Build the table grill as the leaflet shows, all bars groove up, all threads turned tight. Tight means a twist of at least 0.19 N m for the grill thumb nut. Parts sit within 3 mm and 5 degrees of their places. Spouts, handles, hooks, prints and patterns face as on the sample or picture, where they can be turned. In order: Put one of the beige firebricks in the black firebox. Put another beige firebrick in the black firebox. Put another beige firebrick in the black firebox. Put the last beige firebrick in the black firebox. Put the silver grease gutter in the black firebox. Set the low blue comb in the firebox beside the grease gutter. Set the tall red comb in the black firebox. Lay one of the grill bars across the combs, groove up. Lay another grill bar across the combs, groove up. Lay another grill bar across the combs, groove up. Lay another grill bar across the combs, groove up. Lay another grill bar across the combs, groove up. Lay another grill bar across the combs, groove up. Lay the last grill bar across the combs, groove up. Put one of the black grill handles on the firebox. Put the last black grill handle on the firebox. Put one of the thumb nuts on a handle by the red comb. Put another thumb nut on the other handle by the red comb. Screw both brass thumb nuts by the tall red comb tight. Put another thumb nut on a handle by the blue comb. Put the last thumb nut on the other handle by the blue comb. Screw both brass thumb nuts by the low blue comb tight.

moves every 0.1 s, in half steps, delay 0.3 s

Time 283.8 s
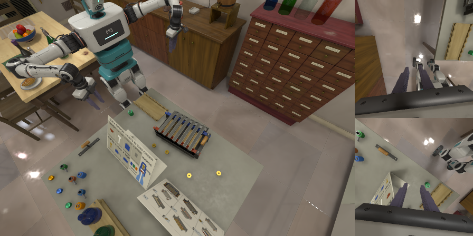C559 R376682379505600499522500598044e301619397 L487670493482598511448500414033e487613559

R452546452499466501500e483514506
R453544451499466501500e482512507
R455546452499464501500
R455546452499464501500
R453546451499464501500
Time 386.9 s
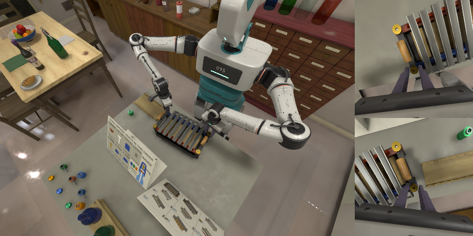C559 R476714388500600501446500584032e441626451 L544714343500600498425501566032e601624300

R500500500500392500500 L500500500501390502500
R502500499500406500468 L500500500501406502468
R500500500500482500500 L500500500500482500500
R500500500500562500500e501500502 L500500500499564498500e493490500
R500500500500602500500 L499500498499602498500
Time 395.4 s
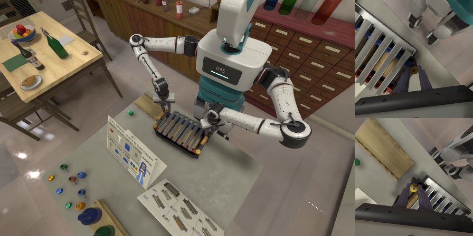C559 R476715388500600500599500484026e441628452 L544715343500600500599500512026e601622300

R500500500500610500500 L499500496497610500500
R500500500500610500500 L499500496497610500500
R500500500500608500500e497500500 L498500497497610500500e498490501
R500500500500608500500 L498500497497608500500
R500500500500610500500 L498500497497608500500
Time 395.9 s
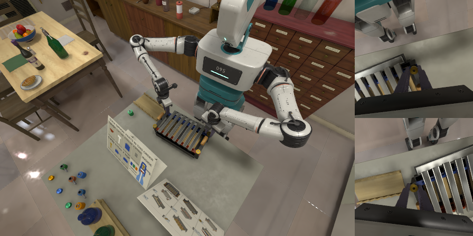C559 R476715388500600500537500407026e441629452 L545715343500600500561500421026e600621301

R500500500500602500500 L498500497497602500500
R500500500500564500500 L498500497498564501500
R500500500500524500500 L496500498498524501500
hold
hold
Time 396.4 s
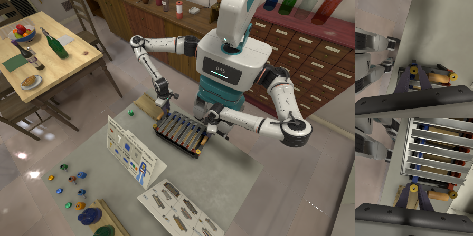C559 R476715388500600500441500419026e441631452 L545715343500600500466500406026e600620301

R500500500500454500510e498490497 L497500500498454501510e497490502
R500500500500408500506 L497500500498408501506
R500500500500392500500 L496500498498390501500
R500500500500390500500 L496500498498388501500
R500500500500390500500e500490497 L500500500498388501500
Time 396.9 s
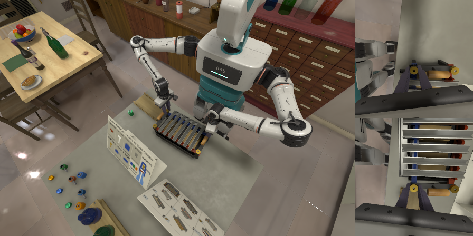C559 R476715388500600500443500418026e441630452 L545715343500600500468500405026e600620301

R500500500500390500500 L501500502498390501500
R500500500501390502500 L501500502501390502500e498502501
R500500500501392502500 L500502500501390502500
R500500500500392500500 L502500499501390502500
R500500500502390499500 L500500500501390502500e503500500
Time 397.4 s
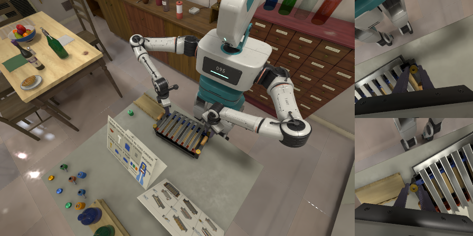C559 R476715388500600500541500409032e441629452 L544715342500600498564499424032e600621301

R500500500500390500500e500494500 L500500500500390500500
R500500500500390500500 L500500500500390500500
R500500500500390500500 L500500500501390502500
R500500500500390500500 L500500500500390503500
R497500500500392500500e500490500 L500500500498392501500
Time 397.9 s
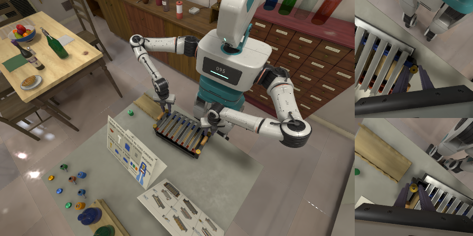C559 R477715388500600500599500488032e441628451 L544715342500600499599500516032e600621301

R498500501500392500500 L500500500501392502500
R500500500500390500500 L500500500501390502500e500502500
R502500499500390500500 L500500500501390502500
R500500500498390501500 L500500500500390500500
R500500500498390501500 L500500500500390500500
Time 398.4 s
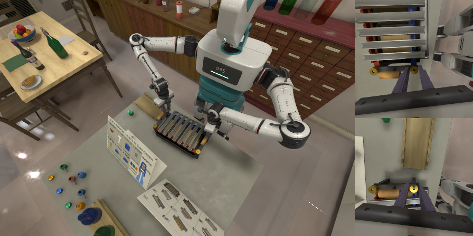C559 R476715388500600500562500579032e441627451 L544715342500600499537501593032e601623300

R500500500500392500500 L500500500500390503500e503502500
R500500500500392500500e502494496 L500500500500390503500
R500498500500390500500 L500500500500392500500
R500498500500390500500 L500498500500392500500
R500502500500390500500e500494497 L500500500501390502500
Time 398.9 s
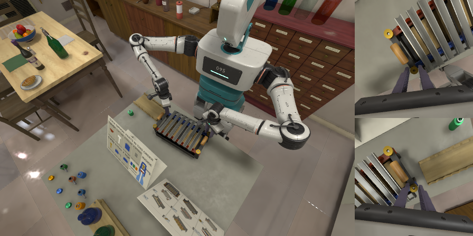C559 R476715388500600500464500593032e441627451 L544715342500600499439501579032e601624300

R500500500500390500500 L500500500501390502500
R500500500500390500500 L500500500500390500500e502504499
R500500500500398500500e502498496 L500500500500398500500
R500500500500438500500 L500500500500436500500
R500500500500478500500
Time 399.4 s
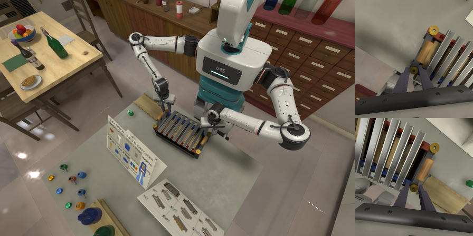C559 R476715388500600500401500517032e441625450 L544715343500600499401500489032e602626300

hold
hold
R500500500500546500468 L500500500500546500468
R500498500500592500500 L500500500500592500500
R500500500500608500500e500500500 L500500500500608500500
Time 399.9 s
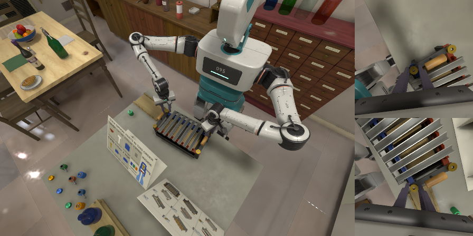C559 R476715388500600500405500469032e441625450 L544715342500600499417499444032e602626300

R500500500500610500500 L500500500499608498500e494488502
R500500500500610500500 L500500500499610498500
R500500500500610500500 L500500500499610498500
R500500500500610500500 L500500500499610498500
R500500500500610500500 L502500499499610498500e497490502
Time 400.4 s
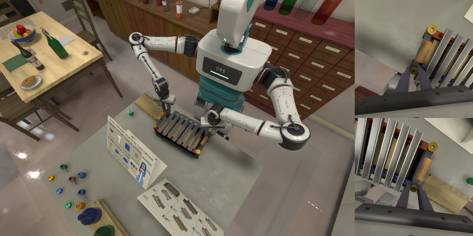C559 R476715388500600500409500541025e441625450 L544715342500600499401500514025e602625300

R500500500500608500500e500500500 L502500499499610498500
R500500500500608500500 L502500499498610497500
R498500501500610500500 L503500498496610498500
R498500501500610500500e502502499 L503500498497610500500
R498500501500610500500 L503500498497610500500
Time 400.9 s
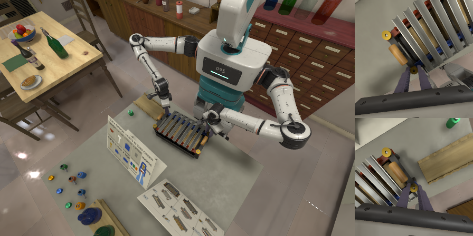C559 R476715388500600500488500599025e441627451 L544715343499600500461500592025e602624300

R498502501500610500500 L502500496496610498500e494490502
R498502501500610500500 L502500496496610498500
R498502501500610500500 L502500496497608500500
R500502500500610500500e500500500 L502500496497608500500e498490501
R500502500500610500500 L501500494497610500500
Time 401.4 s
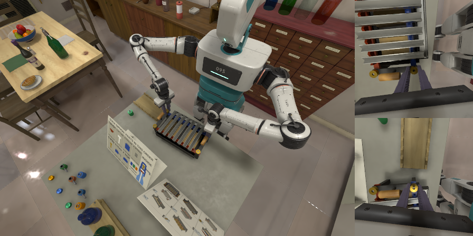C559 R476715388500600500579500561025e441628451 L544715343500600500559500580025e601623300

R500502500500610500500 L501500494497610500500
R500502500500610500500 L501500494497610500500
R500502500500608500500e499500498 L499500496497610500500e498492501
R500502500500608500500 L498500494497610500500
R500502500500610500500 L498500494497610500500
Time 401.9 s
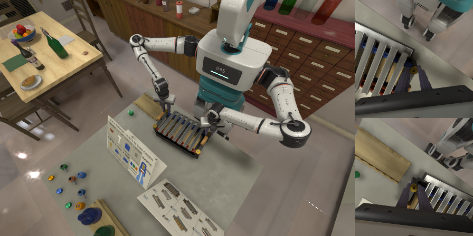C559 R476715388500600500593500464025e441629451 L544715343500600500600500491025e601622301

R500502500500610500500 L498500494497608500500e498490501
R500502500500610500500 L496500495497608500500
R500502500500610500500e500500500 L496500495497610500500
R500502500500610500500 L498500497497610500500
R500502500500602500500 L498500497497602500500
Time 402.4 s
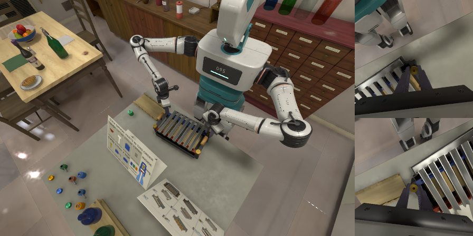C559 R476715388500600500517500402025e441630452 L545715343500600500543500410025e601621301

R500502500500564500500 L496500498498564501500
L496500498498524501500
hold
R500502500500500500500
hold
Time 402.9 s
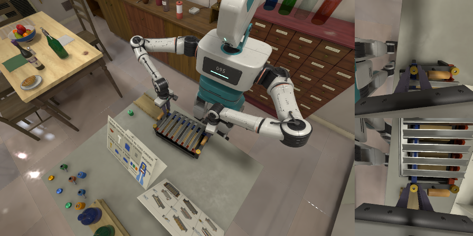C559 R476715388500600500434500424025e441631452 L545715343500600500458500409025e600620301

R500502500500492500510 L497500500498492501510
R500502500500454500507 L497500500498456501507e498492501
R500502500500412500500e500494497 L497500500498416501500
R500502500500392500500 L496500498498398501500
R500502500500388500500 L496500498497394502500
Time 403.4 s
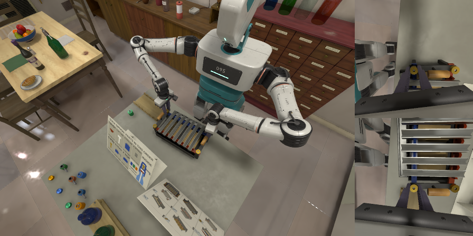C559 R476715388500600500438500422025e441631452 L545715343500600500461500408025e600620301

R500500500500390500500e500492497 L500500500498396501500
R500498500500392500500 L501500502501398502500
R500498500500392500500 L500500500501396502500
R500500500500390500500 L500500500500396500500e502498499
R500500500500390500500e501492494 L500500500500396500500
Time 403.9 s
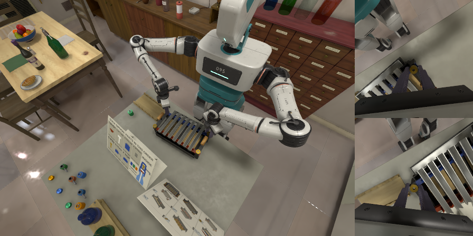C559 R476716388500600500532500405032e441630452 L544715343500600499551499414032e600620301

R500500500500390500500 L500500500500396503500
R500500500500390500500 L500500500500396503500
R500500500500392500500 L500500500501398502500
R499500498498392501500e500492500 L500500500500398500500
R500500500498390501500 L500500500500396500500
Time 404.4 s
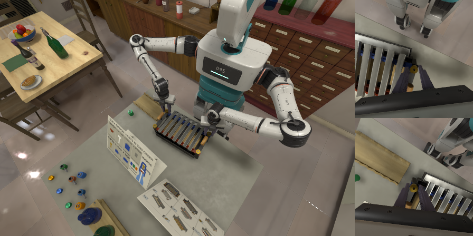C559 R477716388500600500598500478032e441628451 L544715342499600499600500494032e600621301

R500500500501390502500 L500500500501396502500e500500500
R500500500501390502500 L500500500501396502500
R500500500500390500500 L500500500501396502500
R500500500500392500500 L500500500501404502500
R500500500500392500500e500492500 L500500500498440501500
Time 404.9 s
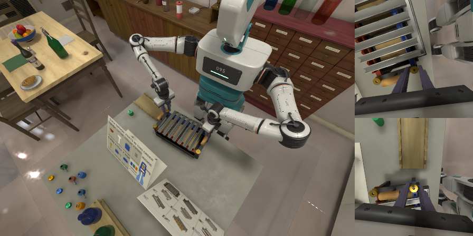C559 R476715388500600500569500572032e441627451 L544715342500600499561501579032e600622300

R500500500500390500500
R500500500500390500500 L500500500500498500500
R500500500500390500500
R500500500500392500500e502494496
R500500500500392500500 Le498494501
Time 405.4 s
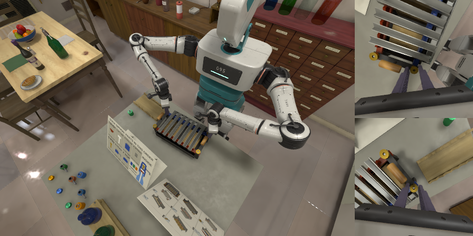C559 R476715388500600500474500597032e441626451 L544715343500600499510502600032e601624300

R500500500500390500500
R500500500500390500500
R500500500500390500500
R500500500500398500500
R500500500500436500500
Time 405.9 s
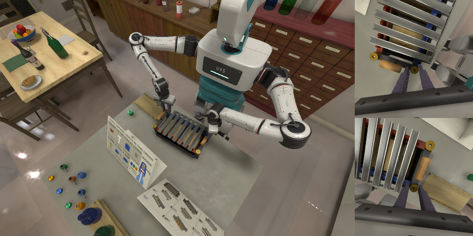C559 R476716388500600500404500528032e441625450 L544715342500600499510501599032e601623300

hold
hold
hold
R500500500500546500468e500494500 L500500500500542500468
R500500500500592500500 L500500500499586498500
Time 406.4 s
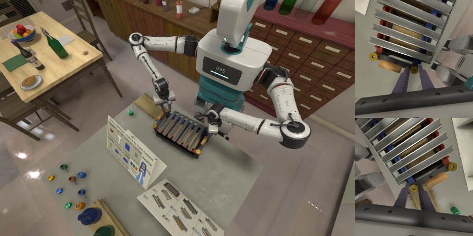C559 R476716388500600500405500469032e441626450 L544715343500600499510501599032e601623300

R500500500500608500500 L500500500499602498500
R500500500500608500500 L500500500500604500500e497492502
R500500500500610500500 L500500497500604500500
R500500500500610500500 L500500497499604498500
R500500500500610500500e500502503 L500500497499602498500
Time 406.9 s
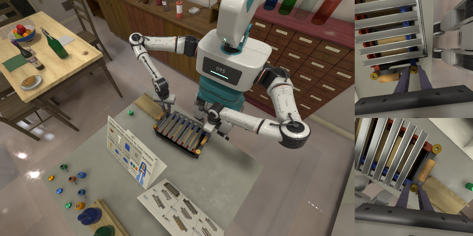C559 R476716388500600500405500532026e441626450 L544715343500600499565501576026e601623300

R500500500500610500500 L500500497499602498500
R500500500500608500500 L500500497499604498500
R500500500500608500500e501500504 L500500497499604498500e492490503
R500500500500610500500 L500500497498604497500
R500500500500610500500 L500500497496604498500
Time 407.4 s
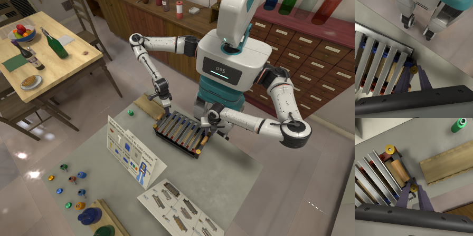C559 R476716388500600500479500598026e441627450 L544715343499600499599501490026e601622300

R500500500500610500500e500504503 L500500497496604498500
R500500500500610500500 L500500497496604498500
R500500500500610500500 L500500497496604498500
R500500500500608500500e501500504 L500500497496604498500e488492504
R500500500500608500500 L500500497496604498500
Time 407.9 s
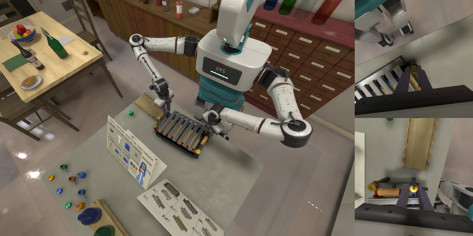C559 R476716388500600500573500569026e441628451 L544715343499600500547500412026e601621301

R500500500500604500500 L500500497499598498500
R500500500500580500500 L500500497497564500500
R500500500500496500500 L500500500500496500500
hold
hold
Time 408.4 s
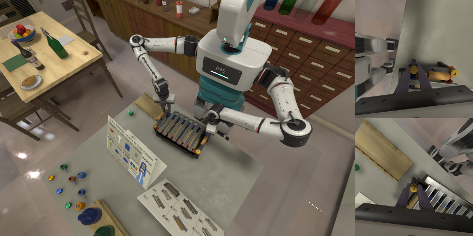C559 R476716388500600500598500478026e441629451 L544715343500600500462500408025e600620301

hold
hold
L500500500500498500510
L500500500500498500507
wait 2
L500500500500498500500
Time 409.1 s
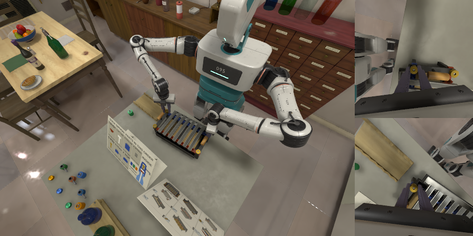C559 R476716388500600500599500487026e441629451 L544715343500600500467500406025e600621301

L500500500500470500500
L500500500500430500500
L500500500500406500500e500500500
L500500500500402500500
L500500500500402500500
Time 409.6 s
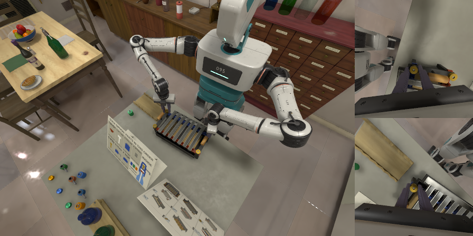C559 R476716388500600500599500487026e441629451 L544715343500600500483500401032e601621301

L500500500503402500500e504502499
L500500500503430500500
L500500500500470500500
hold
L500500500500500500468
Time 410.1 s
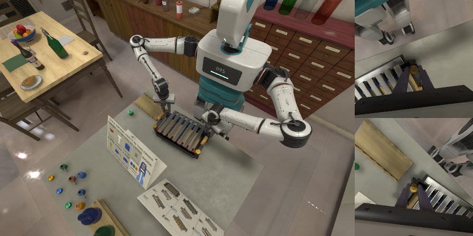C559 R476716388500600500599500487026e441629451 L544715343499600500566501425032e601621301

L500500500
hold
hold
hold
hold
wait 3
